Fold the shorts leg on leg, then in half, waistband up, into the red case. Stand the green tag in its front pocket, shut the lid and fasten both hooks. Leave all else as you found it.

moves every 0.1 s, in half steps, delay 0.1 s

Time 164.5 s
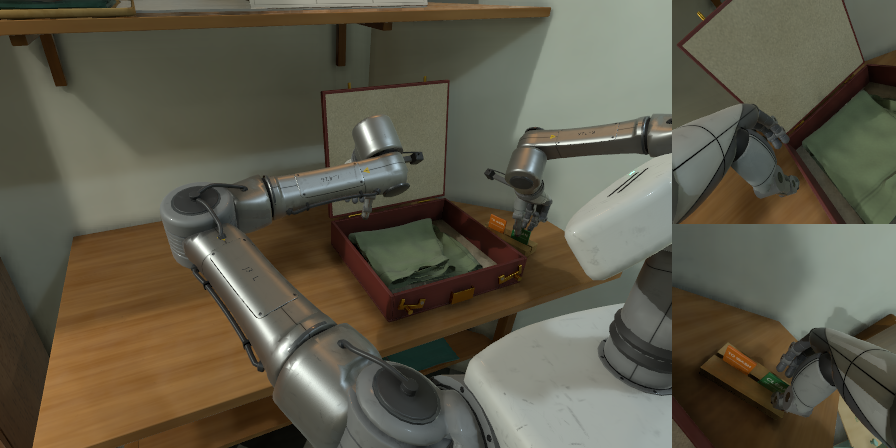C531 R625645493500600500579500562031t515527634i525574635m506575635r489543572e665558423 L515614466499600505520505402053t513484634i525414636m507415636r488414631e450579385

hold
R504500498500502500500
Rt501504500i500496500m501496500
Rt501507500i500493500m501493500
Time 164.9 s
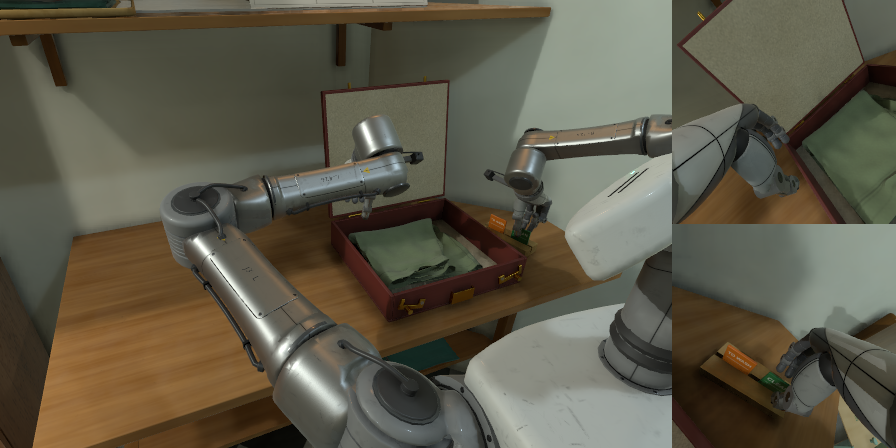C531 R625646493500600500579500561028t515528634i525573635m507573635r489543572e665558424 L515614466499600505520505402053t513484634i525414636m507415636r488414631e450579385

Rt502509500i500491500m500490500
Rt501503500i500495500m500495500
Rt500503500i500495500m500495500
Rt500499500i500499500m500499500
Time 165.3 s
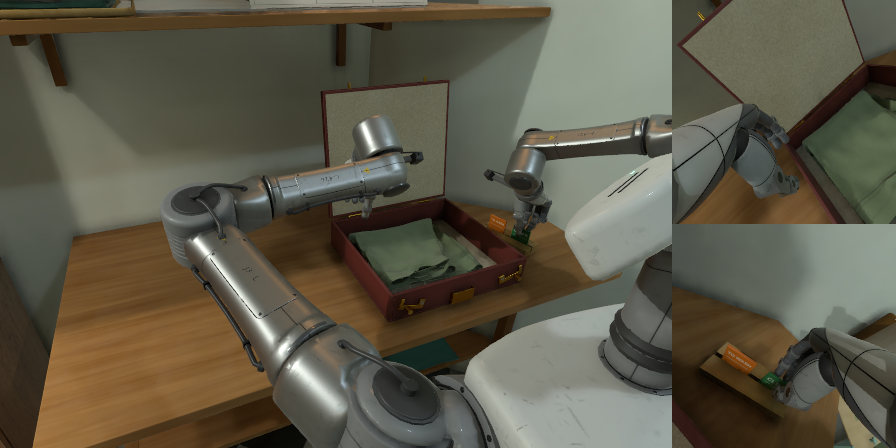C531 R625646493500600500579500561013t516535634i525565635m507565635r489543572e665558424 L515614466499600505520505402053t513484634i525414636m507415636r488414631e450579385

Rt500504499i500498499m500498499r500500499
Rt500501500i500499500m500499500
Rt500499500i500501500m499500500
Rt500503499i500498499m500498499r500500499
Rt500500501i500499500m500499500r500500501
Rt500503501i500497501m500496501r500500501
Rt500503501
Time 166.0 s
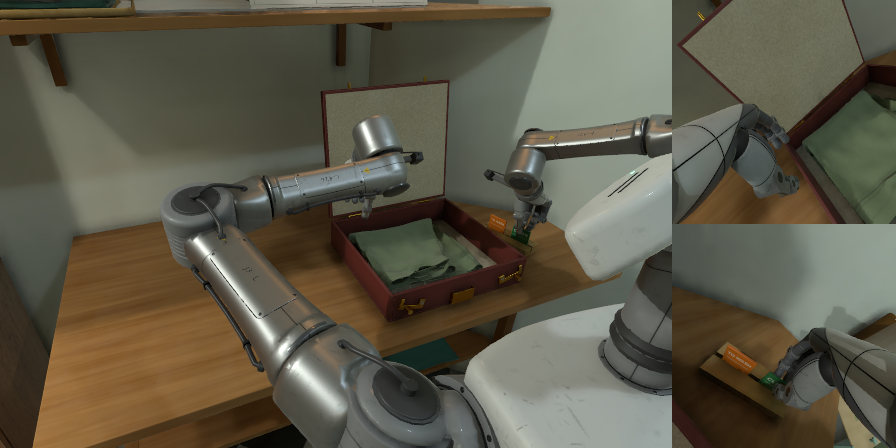C531 R625646493500600500579500561007t517538634i525562635m507561635r489543571e665558424 L515614466499600505520505402053t513484634i525414636m507415636r488414631e450579385

Rt501505500i500495500m500495500
Rt501506500i500494500m500496500
Rt500503499i500498499m500498499
Rt501508497i499497498m500497498r500500498
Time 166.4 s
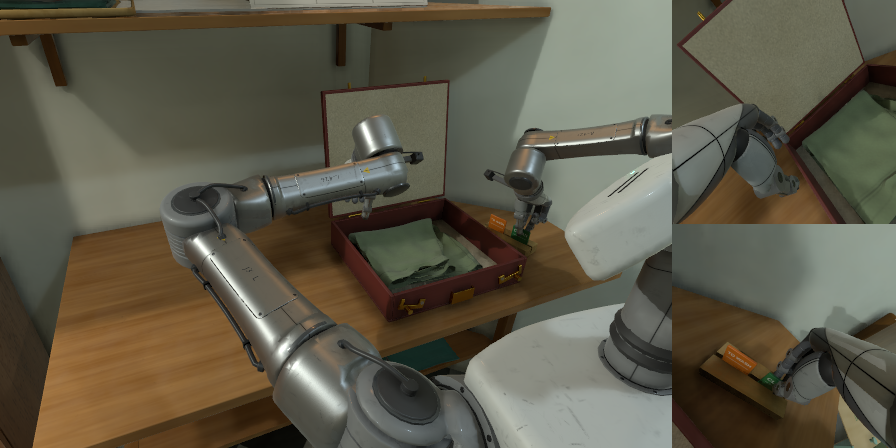C531 R625646493500600500579500561001t517540635i526558636m507558636r489543572e665558424 L515614466499600505520505402053t513484634i525414636m507415636r488414631e450579385

Rt501513495i498496497m500495496r500500497
Rt501514495i498494498m499494497r500500497
Rt501513496i499493498m499493497r500500497
Rt501512496r500500497
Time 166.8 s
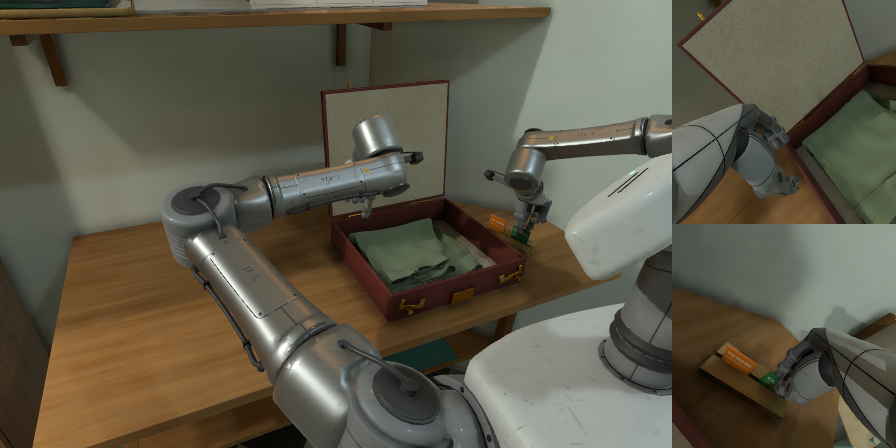C531 R625646493500600500579500561000t517542634i525559635m507558635r489543569e665558424 L515614466499600505520505402053t513484634i525414636m507415636r488414631e450579385

Rt501512496r500500497
R501494499t501513496r500500497
R501486499t501513496r500501497
R503480497t501513496r500501497e492490501
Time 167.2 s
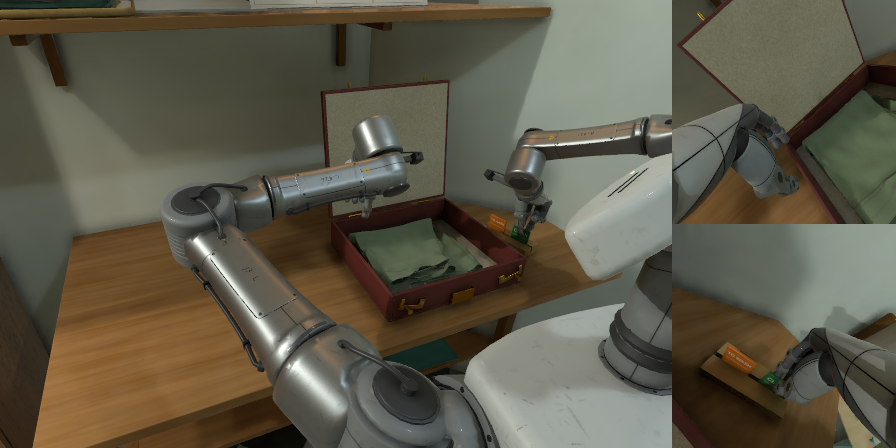C531 R625645493500600500579500561000t517542634i526558636m507557635r489543565e665558424 L515614466499600505520505402053t513484634i525414636m507415636r488414631e450579385

R503476497t501513495r500501497
R501470499t501513495r500501498
R501466499t501513495r500501499
R500454497500494500500t501513496r500502499
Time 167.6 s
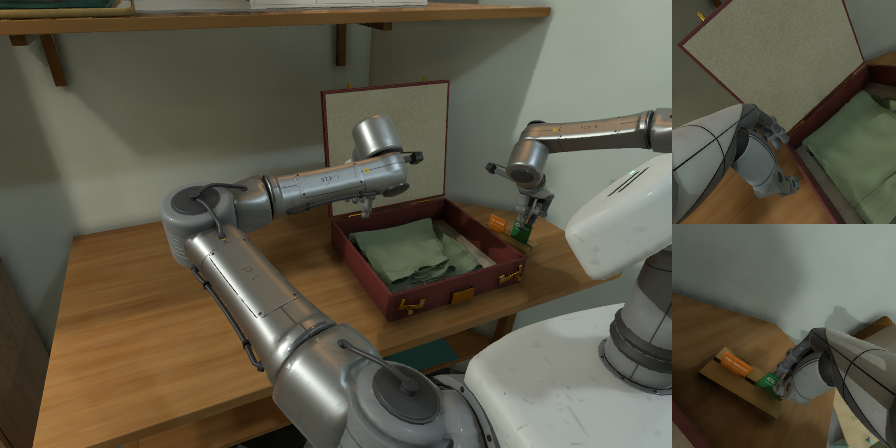C531 R625640493500600500579500561000t517542634i526558636m507557635r489545561e665555422 L515614466499600505520505402053t513484634i525414636m507415636r488414631e449579385

R498446496500488500500t501513496
R497448492500484500500t501513496
R492456488500484500500t501513495
R489466482500482500500t501513495
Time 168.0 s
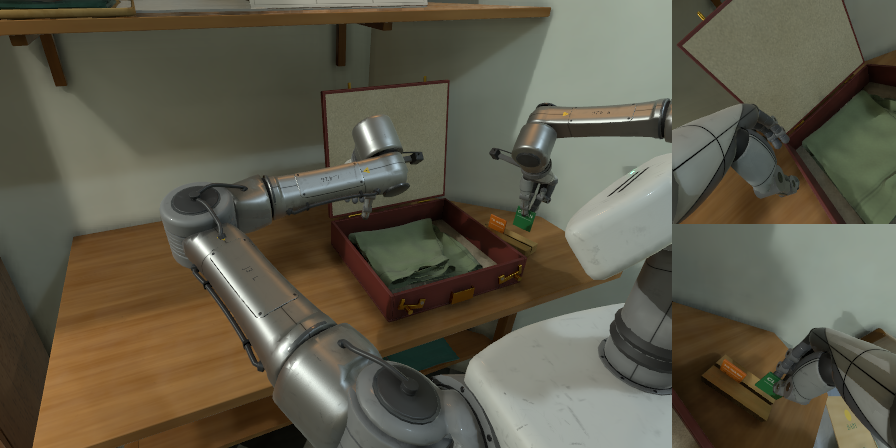C531 R624630492500600500574500567000t517542635i526558636m507557635r489547560e668551418 L515614466499600505520505402053t513484634i525414636m507415636r488414631e450579385

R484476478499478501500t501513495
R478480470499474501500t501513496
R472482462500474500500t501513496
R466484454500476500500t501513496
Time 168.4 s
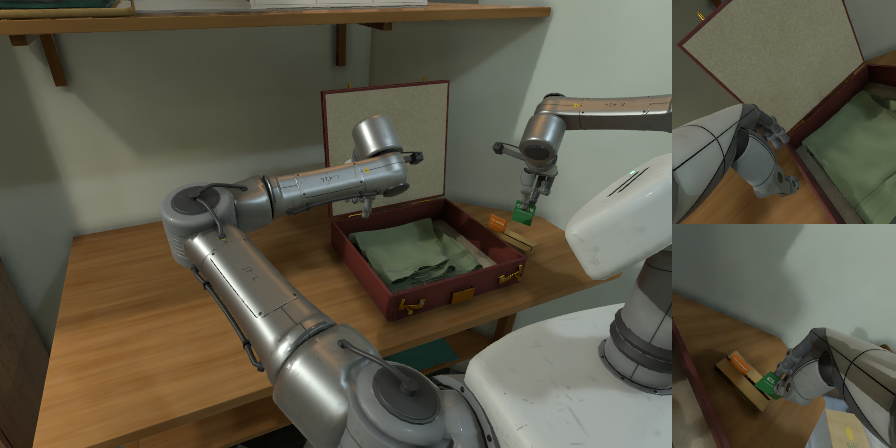C531 R620623487500600500562500578000t517542634i526558636m507557635r489547560e672548415 L515614466499600505520505402053t513484634i525414636m507415636r488414631e450579385

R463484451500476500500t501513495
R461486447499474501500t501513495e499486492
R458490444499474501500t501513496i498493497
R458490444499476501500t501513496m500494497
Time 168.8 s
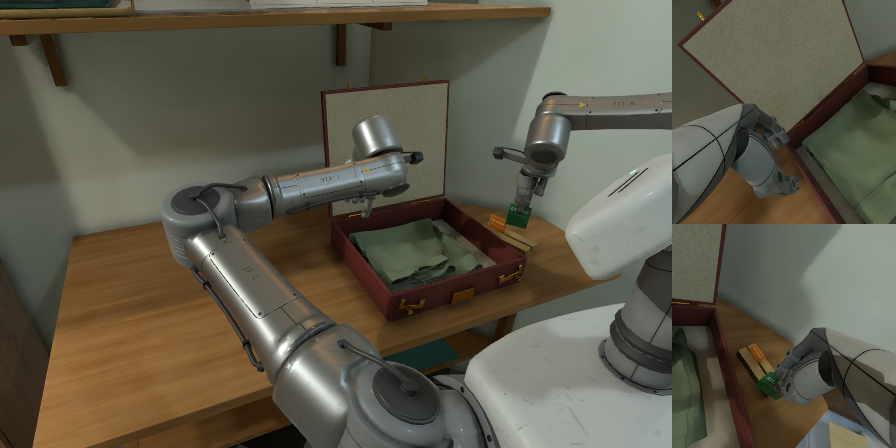C531 R612620477500600500546500589000t517542634i526558636m507557635r489547560e674545411 L515614466499600505520505402053t513484634i525414636m507415636r488414631e450579385

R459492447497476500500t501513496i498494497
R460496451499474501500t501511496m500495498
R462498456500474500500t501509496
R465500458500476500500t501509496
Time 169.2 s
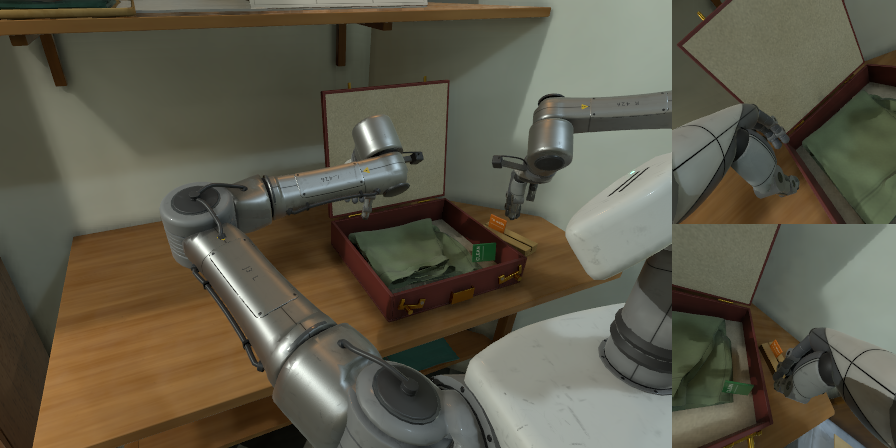C531 R601619464500600500525500597000t518546633i525556635m507554634r489547560e674543410 L515614466499600505520505402053t513484634i525414636m507415636r488414631e450579385

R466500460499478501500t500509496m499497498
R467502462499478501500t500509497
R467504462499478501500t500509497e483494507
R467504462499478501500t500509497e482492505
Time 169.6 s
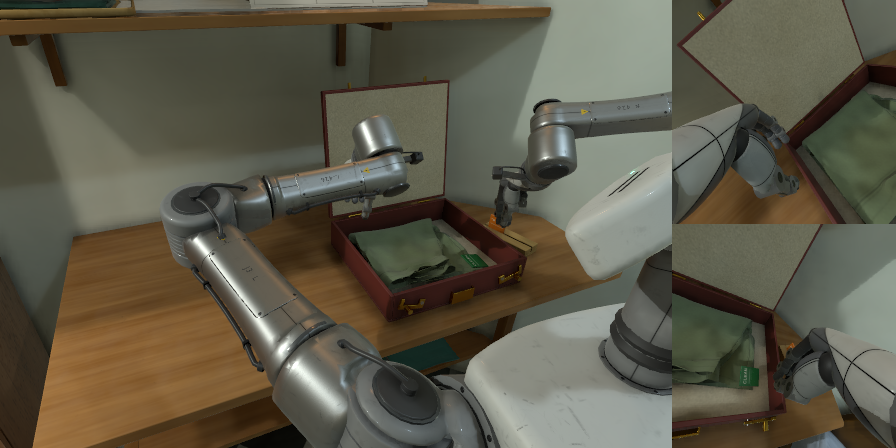C531 R594619457500600500510500599000t518546633i525556634m506553634r489547560e673543410 L515614466499600505520505402053t513484634i525414636m507415636r488414631e450579385

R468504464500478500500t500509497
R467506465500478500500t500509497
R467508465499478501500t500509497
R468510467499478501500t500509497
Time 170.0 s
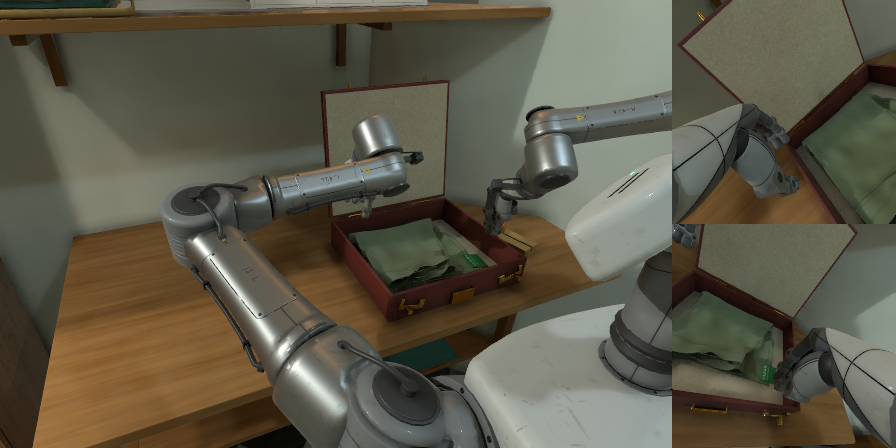C531 R586620449501600500493500600000t518547633i525556635m506553634r489547560e670541411 L515614466499600505520505402053t513484634i525414636m507415636r488414631e450579385

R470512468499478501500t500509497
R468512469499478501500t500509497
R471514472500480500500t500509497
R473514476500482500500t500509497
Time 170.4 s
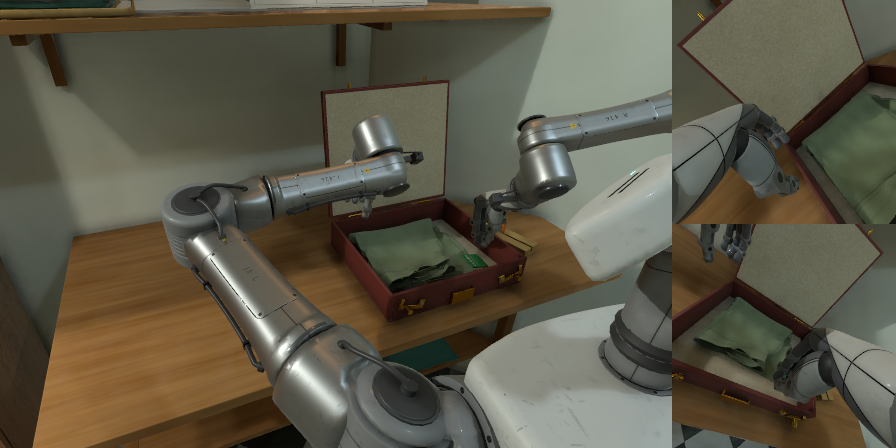C531 R577623441501600500474500597000t518547633i525557635m506553634r489547560e665541414 L515614466499600505520505402053t513484634i525414636m507415636r488414631e450579385

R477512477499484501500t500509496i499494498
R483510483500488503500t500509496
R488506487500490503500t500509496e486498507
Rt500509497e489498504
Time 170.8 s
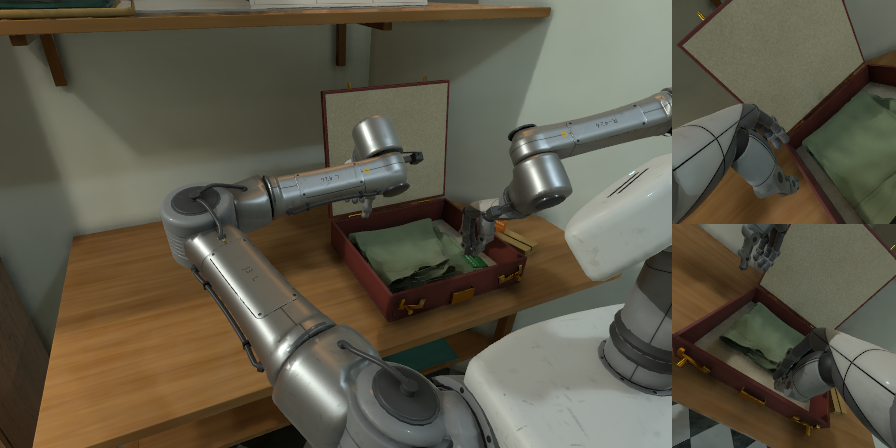C531 R572626437500600500464500593000t518547633i526556635m506554634r489547560e662541416 L515614466499600505520505402053t513484634i525414636m507415636r488414631e450579385

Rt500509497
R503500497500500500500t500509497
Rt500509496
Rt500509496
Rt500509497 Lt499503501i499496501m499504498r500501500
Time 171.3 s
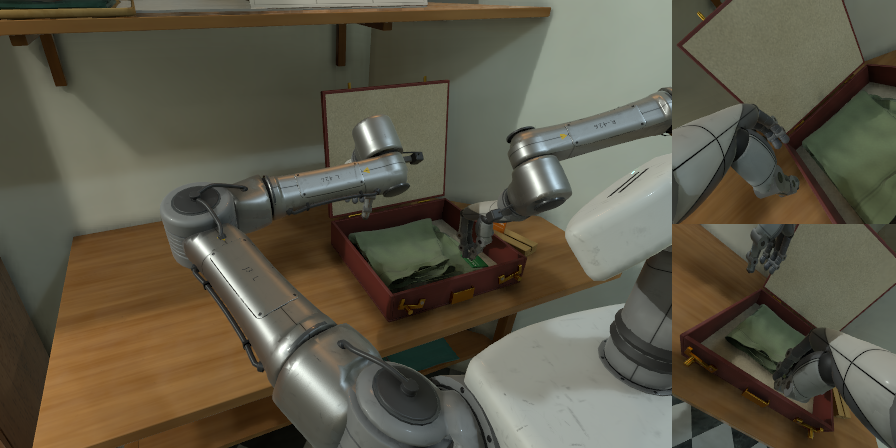C531 R571626437500600500462500593000t518547633i526556635m506553634r489547560e662541416 L515614466499600505520505402053t513484634i525414636m507415636r488414631e450579385

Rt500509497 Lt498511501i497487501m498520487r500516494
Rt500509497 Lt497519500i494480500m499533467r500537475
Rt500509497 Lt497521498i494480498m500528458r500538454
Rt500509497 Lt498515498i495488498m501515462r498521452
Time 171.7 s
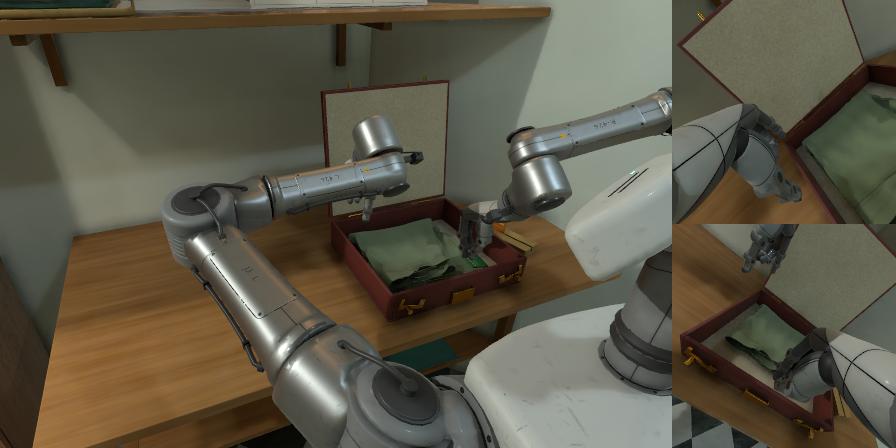C531 R571626437500600500462500593000t518547633i526556635m506553634r489547560e662541416 L515614466499600505520505402066t510503635i519392636m506449601r488452603e450579385

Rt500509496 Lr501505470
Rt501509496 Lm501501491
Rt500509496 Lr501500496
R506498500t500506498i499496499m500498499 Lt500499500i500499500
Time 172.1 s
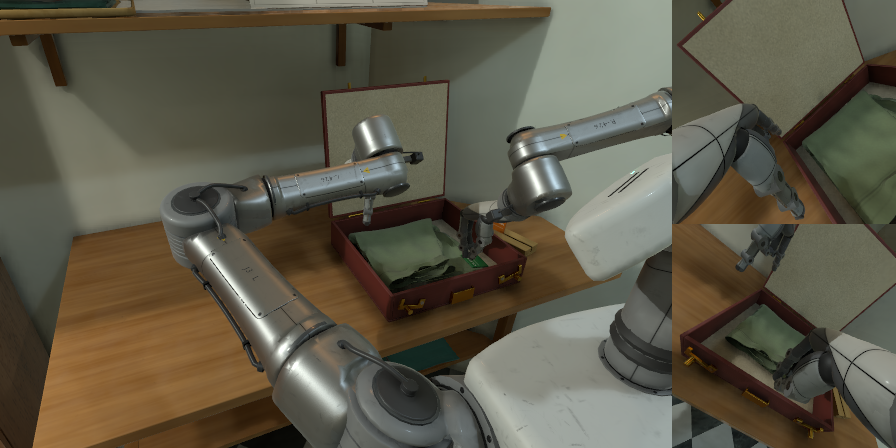C531 R571626437500600500462500593000t518547633i526556635m506553634r489547560e662541416 L515614466499600505520505402073t509510633i516389635m507453580r489457573e450579385

R513498503t500508497i499495498m500497499 L511498499501500499500
R526496507t500508497 L524498500503498497500t500498500i500501500
R540494512500502500500t500505498i499498499m500500499r500499502 L538500499502496494500
R552492514t499500500i499501500m500503500r500497507 L547502499504496493500t501497501i500503501
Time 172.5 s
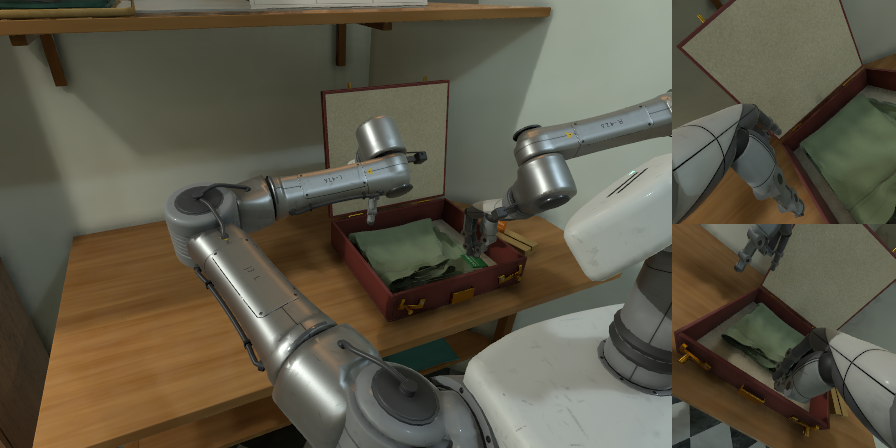C531 R575625438500600500463500593000t518546633i526556635m507553634r489547560e665542414 L518614467501600506521506402070t509508633i516390635m507453580r489457572e451579386

R559490518500502500500t499492501i500506500m500509501r500498507 L551504500505496491500e525506520
R565488520t499495501i500503500m500505501r500499506 L555504501504494490500t501497500i500504500
R568488520500502500500t499493501i500505501m500506501r500499505 L557506499504494490500t500497501i500505501
R568490520 L557508499505494488500t500488502i500512502m500500498r500499497
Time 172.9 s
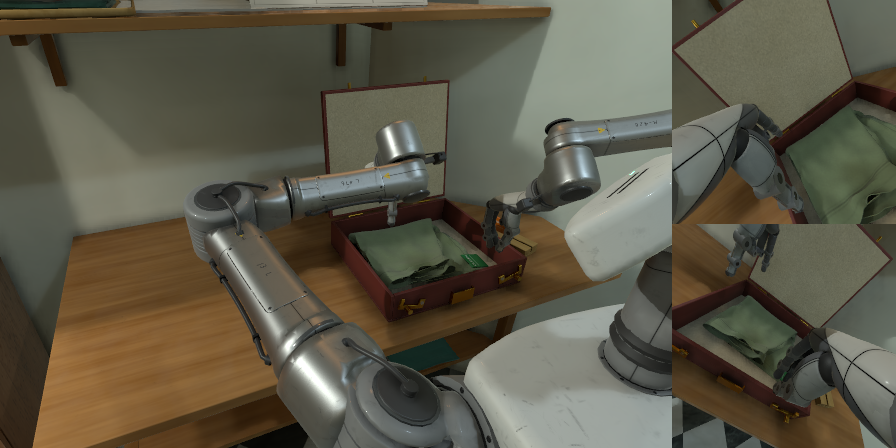C531 R588623442500600500464500593003t517541634i526561635m507560635r489544569e679546407 L530615467508599509526507404065t510504634i516394636m507453580r489457572e456580390

R566490521500502500500t499494500i500505500m500506500e549518460 L557512499506494490500t500499500i500501500m500500501r501500500
R566488521t500499500i500501500m500501500 L557512499506494490500t500501499i500500499m500500501r500500501
R568488520500502500500t499497500i500504500m500503500 L554512500505496488500t500503498
R568490520i500502500 L554514500504496490500t500499499i500502499
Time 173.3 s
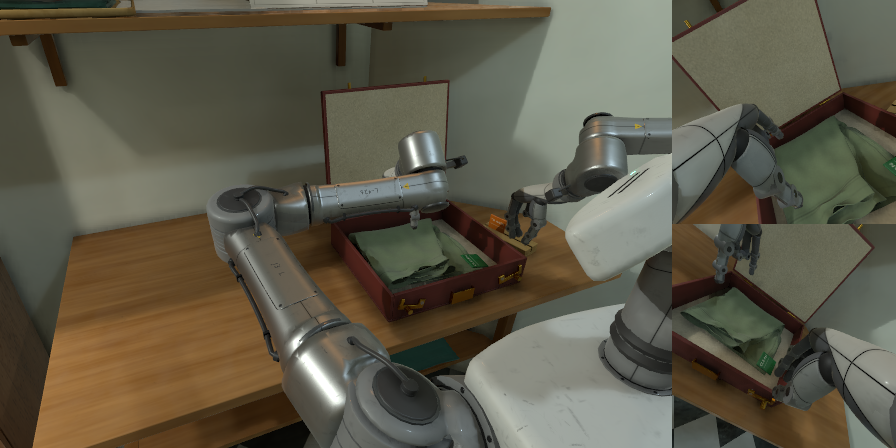C531 R604621448500600500465500594013t516536634i525565635m507565635r489543571e694552394 L543618468516598514531509405060t510501634i516398636m507453580r489456571e464585396

R566490521500502500500t499495500i500505500m500505500 L554518500504494490500t501497500
R568488520t500499500i500501500m500501500 L552518501506494490500t500494501i500506501m500500499r500500499
R568488520500502500500t499497500i500504500m500503500 L550518501506494490500t501480500i501519500m500500497r500500497e529524515
R565490520501504499500t500499500i500501500m500501500 L551518500505494488500t500499500i500503500m500500501r501500500e529522515
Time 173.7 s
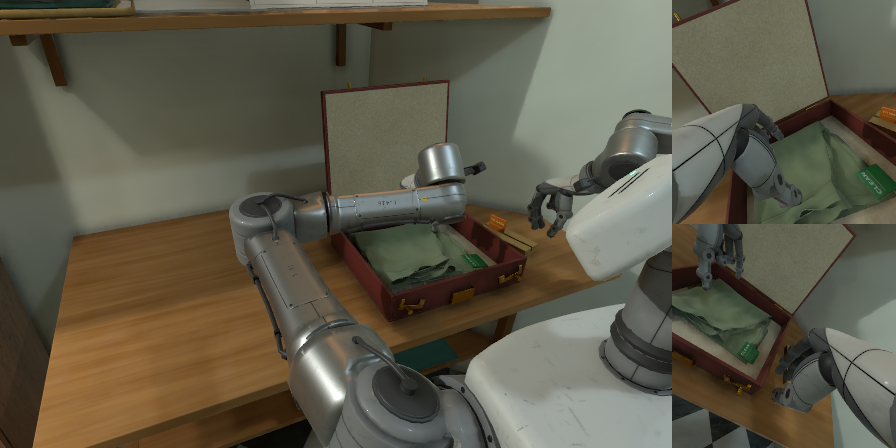C531 R619618453500600500466500594020t516532634i525569635m507569635r489543571e703557384 L555622468523596519536509407045t512492635i517408636m507453579r489456570e471590400

R561490519t499495500i500505500m500505501 L551520500504496490500t499503499i499497499m500500501r500500501
R555492516500502500500t500499500i500501500m500501500 L548524500504496493500t500502499i499495499
R543494512t499496500i500504500m500504500 L548530500504496493500t500500499i500498500
R530494508t499494500i500506500m500506500 L550536501504496493500i500499500
